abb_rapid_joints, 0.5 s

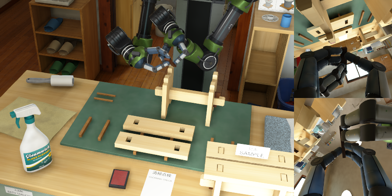R joints 7 15 121 55 -89 -93, 542 -48 280, 5 100 5, -75 1 66, 2, tips 0 -9 144, 12 10 146, -12 9 146. L joints -53 23 118 -88 -106 -97, 517 -26 251, 76 14 -64, 16 91 38, 6, tips 0 12 129, 12 -11 129, -12 -11 129. Torso joints 559. Base. Camera 1877 193 1058, -79 -19 -58, -24 97 2
T_ROB_R: MoveAbsJ [7.0,14.9,121.1,54.8,-88.9,-92.7], vmax, fine, tool0;
T_ROB_R: g_MoveTo 1.6;
T_ROB_R: Set_thumb [0.0,-8.9,144.4];
T_ROB_R: Set_index [11.5,10.1,146.1];
T_ROB_R: Set_middle [-11.5,9.4,146.4];
T_ROB_L: MoveAbsJ [-53.3,23.3,118.5,-87.9,-106.2,-96.7], vmax, fine, tool0;
T_ROB_L: g_MoveTo 6.0;
T_ROB_L: Set_thumb [0.0,12.1,129.3];
T_ROB_L: Set_index [11.5,-10.7,129.0];
T_ROB_L: Set_middle [-11.5,-11.5,128.7];
Set_torso [558.5];
Set_base [0.0,0.0,0.0];

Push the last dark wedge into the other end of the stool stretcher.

T_ROB_R: MoveAbsJ [7.0,14.9,121.1,54.8,-89.0,-92.8], vmax, fine, tool0;
T_ROB_R: g_MoveTo 0.0;
T_ROB_R: Set_thumb [0.0,16.6,129.2];
T_ROB_R: Set_index [11.5,-9.5,135.6];
T_ROB_R: Set_middle [-11.5,-13.1,135.5];
T_ROB_L: MoveAbsJ [-53.2,23.3,118.5,-87.8,-106.3,-96.8], vmax, fine, tool0;
T_ROB_L: g_MoveTo 21.2;
T_ROB_L: Set_thumb [0.0,21.6,129.1];
T_ROB_L: Set_index [11.5,-19.5,129.1];
T_ROB_L: Set_middle [-11.5,-20.3,128.7];
Set_base [0.0,0.1,0.0];
